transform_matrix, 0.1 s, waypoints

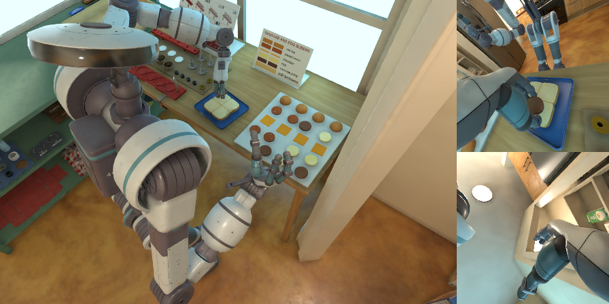R 280 -288 1309, 24 34 91, -17 -91 38, 119, tips 21 -14 152, 30 130 154, 6 130 154. L 551 293 918, 0 -1 -100, 68 73 -1, 46, tips 21 -25 153, 34 -91 155, 9 -91 154. Base. Camera -77 -603 1998, 32 45 -83, 77 -64 -5
right matrix: -0.954 -0.174 0.244 0.280 0.252 -0.906 0.339 -0.288 0.162 0.385 0.909 1.309; gripper: 0.119; thumb: 0.021 -0.014 0.152; index: 0.030 0.130 0.154; middle: 0.006 0.130 0.154
left matrix: -0.733 0.680 -0.004 0.551 0.680 0.733 -0.009 0.293 -0.003 -0.009 -1.000 0.918; gripper: 0.046; thumb: 0.021 -0.025 0.153; index: 0.034 -0.091 0.155; middle: 0.009 -0.091 0.154
base: 0.000 0.000 0.000

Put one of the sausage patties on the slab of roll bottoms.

right matrix: -0.956 -0.163 0.244 0.281 0.241 -0.910 0.336 -0.288 0.168 0.380 0.910 1.310; middle: 0.006 0.130 0.155
left matrix: -0.732 0.681 0.007 0.551 0.681 0.732 0.006 0.293 -0.001 0.010 -1.000 0.914; thumb: 0.022 -0.025 0.153; middle: 0.009 -0.091 0.155
